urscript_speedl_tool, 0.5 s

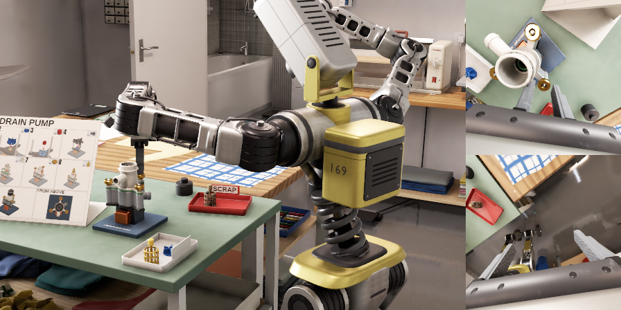R 258 345 2044, 0 100 0, 74 0 68, 110. L -254 552 1806, -2 100 -4, -11 4 99, 31. Base. Camera 704, 0 27 96, 100 0 0

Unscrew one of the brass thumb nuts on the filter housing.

speedl(in_tool([0.000, 0.000, 0.000, 0.00, 0.00, 0.00]), a=5) # right
rq_move(0) # right
speedl(in_tool([-0.002, 0.002, 0.000, 0.01, 0.00, 2.20]), a=5) # left
rq_move(183) # left
set_base([0.000, 0.000, 0.000])
